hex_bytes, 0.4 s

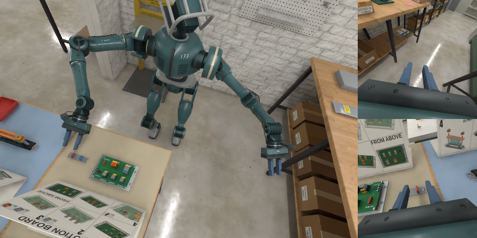R -404 817 347, -24 54 -81, -96 -2 27, 42. L 559 767 242, 11 55 -83, -99 -1 -14, 27. Base. Camera 888, 11 83 55, 99 -13 0

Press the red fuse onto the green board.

7B07D28A47FA807812C19800800800800800800C19800800800
